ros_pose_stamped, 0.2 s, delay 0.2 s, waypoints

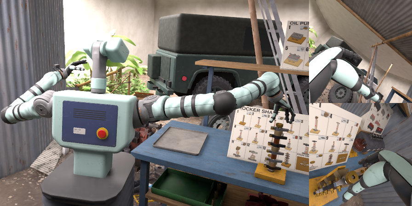R 204 -800 282, 0 0 -100, 25 -97 0, 74, tips 13 -4 104, 19 81 107, 5 85 105. L 482 253 430, 22 -97 15, -89 -26 -37, 81, tips 13 10 103, 18 -89 104, 3 -89 105. Base. Camera -983 -384 633, 96 13 -26, 15 -99 5
right_pose: {position: {x: 0.2040, y: -0.7997, z: 0.2817}, orientation: {x: 0.992, y: 0.126, z: -0.001, w: 0.000}}
right_gripper: {position: 0.0742}
right_thumb: {thumb_x: 0.0129, thumb_y: -0.0040, thumb_z: 0.1041}
right_index: {index_x: 0.0194, index_y: 0.0810, index_z: 0.1067}
right_middle: {middle_x: 0.0053, middle_y: 0.0846, middle_z: 0.1053}
left_pose: {position: {x: 0.4824, y: 0.2529, z: 0.4300}, orientation: {x: 0.423, y: -0.497, z: 0.670, w: 0.353}}
left_gripper: {position: 0.0806}
left_thumb: {thumb_x: 0.0127, thumb_y: 0.0103, thumb_z: 0.1033}
left_index: {index_x: 0.0178, index_y: -0.0890, index_z: 0.1043}
left_middle: {middle_x: 0.0034, middle_y: -0.0895, middle_z: 0.1053}
base: {forward: 0.0000, left: 0.0000, turn_left: 0.000}

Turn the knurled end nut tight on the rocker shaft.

right_pose: {position: {x: 0.2036, y: -0.8005, z: 0.2662}, orientation: {x: 0.992, y: 0.125, z: 0.000, w: -0.001}}
right_gripper: {position: 0.0694}
right_thumb: {thumb_x: 0.0130, thumb_y: -0.0022, thumb_z: 0.1042}
right_index: {index_x: 0.0197, index_y: 0.0830, index_z: 0.1057}
right_middle: {middle_x: 0.0053, middle_y: 0.0771, middle_z: 0.1053}
left_pose: {position: {x: 0.4817, y: 0.2527, z: 0.4303}, orientation: {x: 0.424, y: -0.496, z: 0.671, w: 0.353}}
base: {forward: 0.0002, left: 0.0000, turn_left: 0.001}
